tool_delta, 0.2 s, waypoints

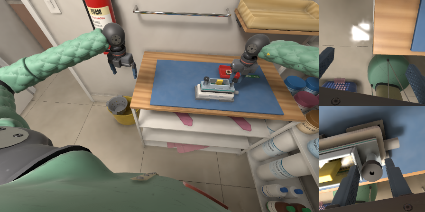R 427 543 555, 0 100 0, 99 0 -10, 40. L -186 496 553, 0 100 0, 96 0 -29, 110. Base. Camera 694, 0 82 57, 100 0 0

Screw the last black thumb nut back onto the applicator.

R500500500501500483481 L500500500500500500500 B500501500
